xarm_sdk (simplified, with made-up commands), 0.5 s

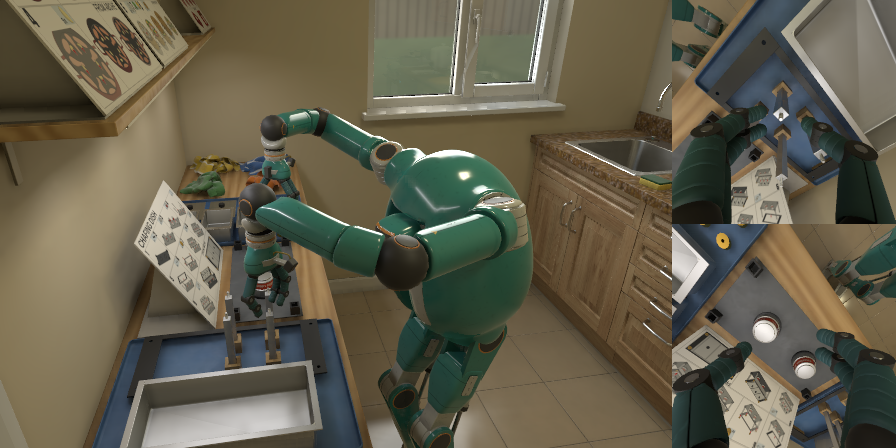R 359 -337 204, 1 0 -100, -59 81 0, 71, tips 0 -45 145, 12 43 147, -12 43 147. L 525 106 182, 0 0 -100, 86 51 0, 38, tips 0 28 146, 12 -27 147, -12 -27 147. Base. Camera 724 942 775, -36 -83 -43, -92 40 -1
right.set_servo_cartesian([358.9, -336.6, 203.8, -179.9, 0.5, -143.8])
right.set_gripper_position(479)
right.move_thumb(0.0, -44.8, 145.1)
right.move_index(11.5, 43.5, 146.6)
right.move_middle(-11.5, 43.4, 146.5)
left.set_servo_cartesian([524.6, 105.9, 182.3, 180.0, -0.2, 121.0])
left.set_gripper_position(254)
left.move_thumb(0.0, 27.8, 145.7)
left.move_index(11.5, -26.9, 146.9)
left.move_middle(-11.5, -27.0, 146.8)
base.move(0.0, 0.0, 0.0)

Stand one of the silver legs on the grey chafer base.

right.set_servo_cartesian([359.2, -336.6, 203.6, -180.0, 0.5, -143.8])
right.set_gripper_position(480)
right.move_thumb(0.0, -45.0, 145.1)
right.move_index(11.5, 43.8, 146.7)
right.move_middle(-11.5, 43.7, 146.5)
left.set_servo_cartesian([525.0, 104.0, 144.3, 180.0, -0.1, 122.1])
left.move_thumb(0.0, 28.6, 145.8)
left.move_index(11.5, -26.8, 147.0)
left.move_middle(-11.5, -27.4, 147.2)
